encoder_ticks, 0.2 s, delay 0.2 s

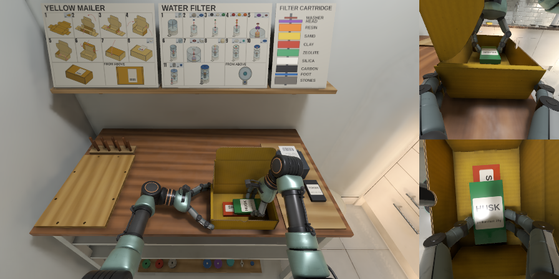R joints 18 -1 93 17 -109 7, 507 -163 906, 1 29 -96, 100 -1 1, 52, tips 0 -35 145, 12 34 146, -12 35 146. L joints 20 -3 59 72 -87 -11, 510 -10 900, -3 -96 -28, -100 3 0, 126, tips 0 84 140, 12 -81 142, -12 -80 143. Torso joints 793. Base. Head 0 41. Camera 139 0 1563, 75 0 -66, 0 -100 0
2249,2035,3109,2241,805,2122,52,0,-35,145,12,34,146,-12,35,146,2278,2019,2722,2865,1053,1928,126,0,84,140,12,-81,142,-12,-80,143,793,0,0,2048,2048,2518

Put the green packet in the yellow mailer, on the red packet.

2249,2028,3099,2219,809,2122,57,0,-38,145,12,37,147,-12,38,147,2279,2019,2721,2866,1053,1929,126,0,54,150,12,-67,147,-12,-52,150,793,0,0,2048,2048,2518
